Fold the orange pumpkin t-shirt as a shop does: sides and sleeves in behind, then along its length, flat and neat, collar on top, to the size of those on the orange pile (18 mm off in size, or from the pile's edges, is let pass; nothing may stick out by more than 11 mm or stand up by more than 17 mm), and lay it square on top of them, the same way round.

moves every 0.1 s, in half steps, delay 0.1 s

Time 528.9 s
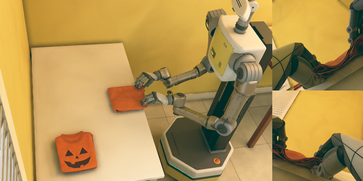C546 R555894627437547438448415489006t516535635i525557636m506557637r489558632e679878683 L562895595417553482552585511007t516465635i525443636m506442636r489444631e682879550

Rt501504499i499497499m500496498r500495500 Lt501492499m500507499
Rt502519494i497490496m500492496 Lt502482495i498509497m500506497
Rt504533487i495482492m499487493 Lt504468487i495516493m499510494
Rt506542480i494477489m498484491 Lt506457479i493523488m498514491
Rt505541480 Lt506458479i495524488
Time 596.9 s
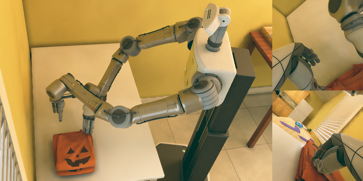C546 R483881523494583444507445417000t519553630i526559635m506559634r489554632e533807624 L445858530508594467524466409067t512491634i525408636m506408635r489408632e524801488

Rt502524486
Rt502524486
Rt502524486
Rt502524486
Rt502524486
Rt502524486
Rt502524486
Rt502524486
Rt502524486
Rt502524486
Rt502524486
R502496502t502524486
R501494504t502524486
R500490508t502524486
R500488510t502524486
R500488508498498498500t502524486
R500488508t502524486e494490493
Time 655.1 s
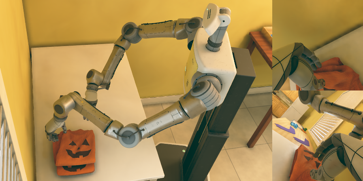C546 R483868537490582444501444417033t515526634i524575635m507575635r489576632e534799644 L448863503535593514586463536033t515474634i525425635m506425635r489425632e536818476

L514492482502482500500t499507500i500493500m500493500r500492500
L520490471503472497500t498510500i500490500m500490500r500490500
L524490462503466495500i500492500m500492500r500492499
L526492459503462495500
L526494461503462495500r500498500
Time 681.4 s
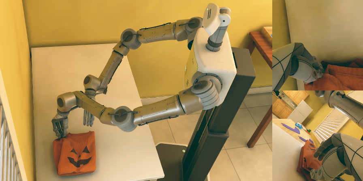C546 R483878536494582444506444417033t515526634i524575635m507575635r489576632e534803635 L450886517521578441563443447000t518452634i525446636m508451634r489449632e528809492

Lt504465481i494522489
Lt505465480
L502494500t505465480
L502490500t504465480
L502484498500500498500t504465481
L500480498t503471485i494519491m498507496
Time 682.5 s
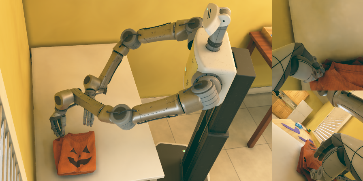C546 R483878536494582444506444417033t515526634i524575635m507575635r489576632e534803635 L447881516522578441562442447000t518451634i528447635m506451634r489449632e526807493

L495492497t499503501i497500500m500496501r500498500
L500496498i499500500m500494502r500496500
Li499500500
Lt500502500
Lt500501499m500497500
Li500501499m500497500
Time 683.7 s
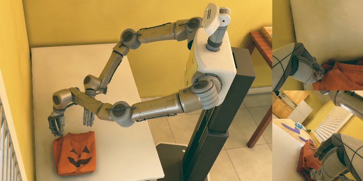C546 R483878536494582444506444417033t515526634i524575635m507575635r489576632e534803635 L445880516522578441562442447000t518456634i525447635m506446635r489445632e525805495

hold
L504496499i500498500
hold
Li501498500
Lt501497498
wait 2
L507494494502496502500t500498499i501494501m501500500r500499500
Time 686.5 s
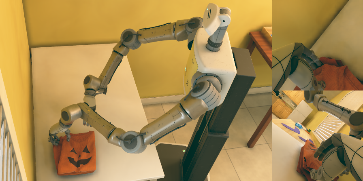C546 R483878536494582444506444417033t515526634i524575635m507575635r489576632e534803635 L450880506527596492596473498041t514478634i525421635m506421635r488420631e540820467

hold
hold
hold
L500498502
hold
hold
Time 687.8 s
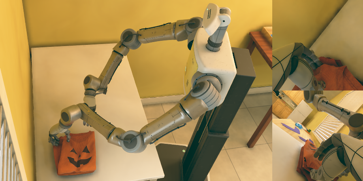C546 R483878535494582444506444417033t515526634i524575635m507575635r489576632e534803635 L450882506528596492596472498041t514478634i525421635m506421635r488420631e540820468

hold
L500498500t500498500i500504500m500503500r500504500
Lt501496500i500505500m500504500r500505500
L498498502i500505500m500504500r500505500
L498500502t501497500i500505500m500504500r500505500
L498500500t500497500i500505500m500504500r500505500
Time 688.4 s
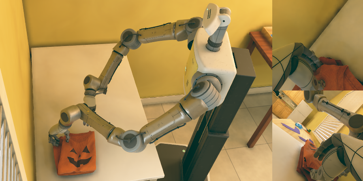C546 R483878535494582444506444417033t515526634i524575635m507575635r489576632e534803635 L449882506528596492596472498034t514475634i525425635m506425635r488425631e539819469

L498498500i500505500m500504500r500505500
L498498500t500497501i500506500m500504501r500505500
L498498500t500497501i500506500m500504501r500505500
L498500500t501496500i500506500m500505500r500505500
L498500502t501494500i499506500m500506500r500505500
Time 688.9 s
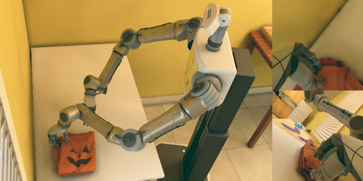C546 R483878535494582444506444417033t515526634i524575635m507575635r489576632e534803635 L448882506528596492596472498023t515472635i525433636m506431636r489433631e539819470

L498500502t501494500i499506500m500506500r500505500
L498498500t501495500i500506500m501505500r500506500
L498498500t501494500i500507500m501506500r500506500
L500500500t501494500i500507500m500506500r500506500
L500500500t501494500i500507499m500506500r500506500
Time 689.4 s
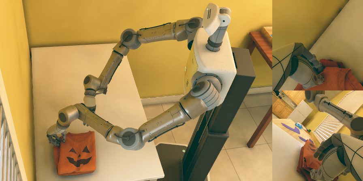C546 R483878535494582444506444417033t515526634i524575635m507575635r489576632e534803635 L447883506528596492596472498007t516464635i525442636m507439636r489441632e538818471

L500500500t501494500m500506500r500506500
L500498502500500502500t501493499m500506499
Lt501495499i499503499m500502499
L502498500t502480494i497510496m499506497
Lt504467486i495517492m499509495
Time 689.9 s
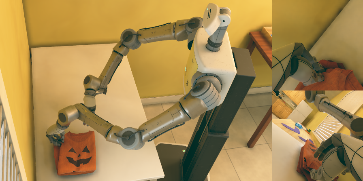C546 R483878535494582444506444417033t515526634i524575635m507575635r489576632e534803635 L446883506527596492596473498000t516461636i526447636m507446636r489449632e538818472

Lt506458478i493523488m499513493
Lt506458478
Lt505459479
Lt505461480m501504498
Lt505462480
Lt505463480
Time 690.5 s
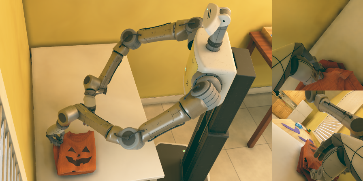C546 R483878535494582444506444417033t515526634i524575635m507575635r489576632e534803635 L446883506527596492596473498000t517456634i526444636m504456631r488450631e538818472

Lt505463480
Lt505463480
Lt505463480
L502494502t505463480
L502490502t505463480
L500484500t505463480
L498480498t505463480
L496480499500500498500t505463480
L494482499t505463480
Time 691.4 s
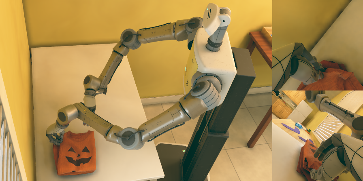C546 R483878535494582444506444417033t515526634i524575635m507575635r489576632e534803635 L446881506527596492596473498000t517456634i526444636m504456631r488450631e537818471

L491484498t505463480
L489490496t505463480
L489492496t505463480
L491494498t505463480
Lt505463480
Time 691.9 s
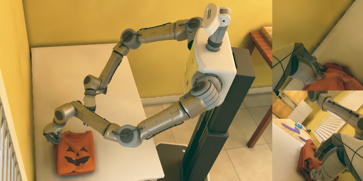C546 R483878535494582444506444417033t515526634i524575635m507575635r489576632e534803635 L443878505528596492596472498000t517456634i526444636m504456631r488450631e535815473

L500496500t505463480
Lt505463480
Lt505463480
Lt505463480
Lt505463480
Lt505463480
L502502500t505463480
L502506500t505463480
L502510500t505463480
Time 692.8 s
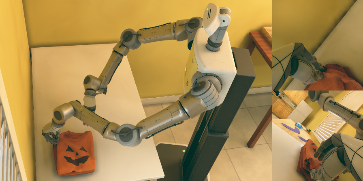C546 R483878535494582444506444417033t515526634i524575635m507575635r489576632e534803635 L442878505528596492596472498000t517456634i526444636m504456631r488450631e534814473

L502512500500500502500t505463480
L500512500t505463480
L500512500t505463480
L502508500t505463480
Lt505463480
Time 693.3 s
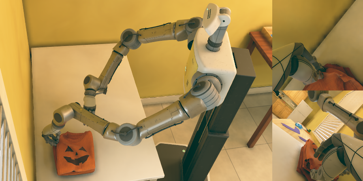C546 R483878535494582444506444417033t515526634i524575635m507575635r489576632e534803635 L441882504527596492596472498000t517456634i526444636m504456631r488450631e534815475

Lt505463480
Lt505463480
Lt505463480
Lt505464481i493524488m501502498r500498500
Lt502479490i496511495m501493501r500492501
L502496500t498506498i500489500m501475505r499476501
Lt496522500i500477500m500466504r500470500
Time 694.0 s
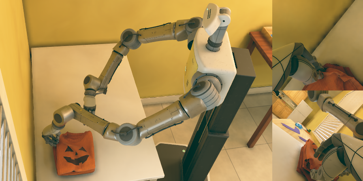C546 R483878535494582444506444417033t515526634i524575635m507575635r489576632e534803635 L441882504527596492596473498000t518456634i526443636m505454632r488447632e534815475

L502494502t495530501i500478499m501472503r500476500
L502494502t496523501i499481499m501483500r501488499
Lt499509500i499492499
L502494500t500501500
hold
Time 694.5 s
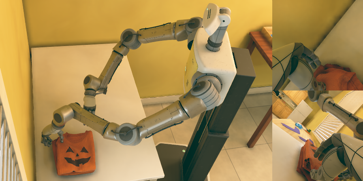C546 R483878535494582444506444417033t515526634i524575635m507575635r489576632e534803635 L441882504527596492596473498049t513483634i525417635m506418635r489417632e534815475

L502494502
L502496502
hold
L502496500
L502494500
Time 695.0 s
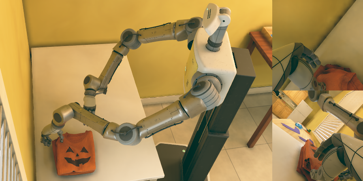C546 R483878535494582444506444417033t515526634i524575635m507575635r489576632e534803635 L441881504527596492596473498049t513482634i525417635m506417635r489416631e534815475

L502494500
L502494502
hold
L502494502
hold
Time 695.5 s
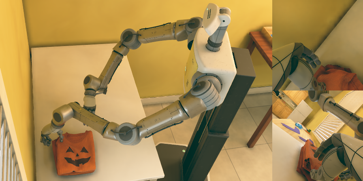C546 R483878535494582444506444417033t515526634i524575635m507575635r489576632e534803635 L440880504527596492596473498049t513482634i525417635m506417635r489416631e534814475

hold
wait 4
R503488503 L504478499
R504478507 L507456496e492484483
R502470510 L511438487500498498500i500501500
R501468512500498500500 L515432478501496494500
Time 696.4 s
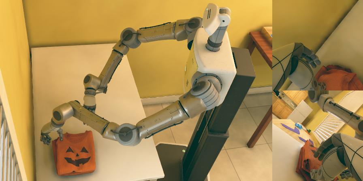C546 R483876536494582444506444417033t515526634i524575635m507575635r489576632e533802637 L441876504527596492596473498049t513482634i525417635m506417635r489416631e534813472

R499472513 L523436464503494487500
R500478510 L529442448504492483500
R500482510e495482505 L538450434504490483500
R500480510 L544454424502490483500
R500482510 L547460419502490481500
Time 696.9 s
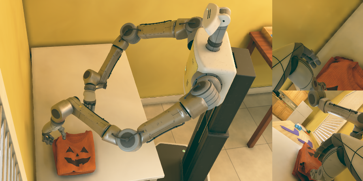C546 R482870539494582444507444417033t515526634i524575635m507575635r489576632e532797641 L447861493537593496593463503049t513482634i525417635m506417635r489416631e535809461

R503484512 L548464421504490481500
R501484512 L547470426504488483500
R500484510 L547474428504488483500
R500484510 L547476428505488485500
R501482512 L549480427505486485500
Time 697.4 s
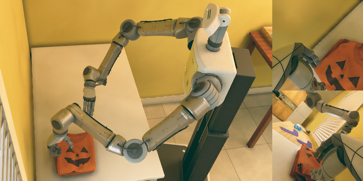C546 R482866541494583444507444417033t515526634i524575635m507575635r489576632e532793643 L459852473550587503586450510049t513482634i525417635m506417635r489416631e540806447

R501484512 L548482434505488485500
R500486510 L544486441503490487500e519486467
R500490508 L534490453502492491500e512486473
R502492508 L525494468503494493500
L515496484501496496500
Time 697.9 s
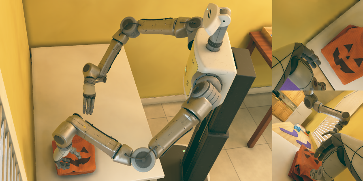C546 R481862544494583444507444417033t515526634i524575635m507575635r489576632e532790646 L471848457558580512579440517049t513482634i525417635m506417635r489416631e548804436

hold
hold
hold
hold
hold
Re508522498
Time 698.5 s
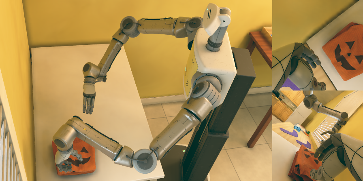C546 R481862544494582444507444417033t515526634i524575635m507575635r489576632e532790646 L472848455560579514577439518049t513482634i525417635m506417635r489416631e549803434

R502498502e519544502
Re525556501
Re526556496
Re525556492
Re524554488
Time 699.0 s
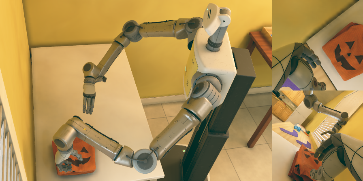C546 R481862544494583444507444417033t515526634i524575635m507575635r489576632e536800648 L472848455560579514577439518049t513482634i525417635m506417635r489416631e549803434

Re525554484
Re526554480
R502498502e527554475
R506500499500502500500t500502500i500499500m500497500r500496500e526548478 L499500506t500503500i500497500m500497500r500497500
R513502495500508500500t501505500i500495500m500494500r500493500e523534495 L491506516t499504500i500495500m500495500r500495500
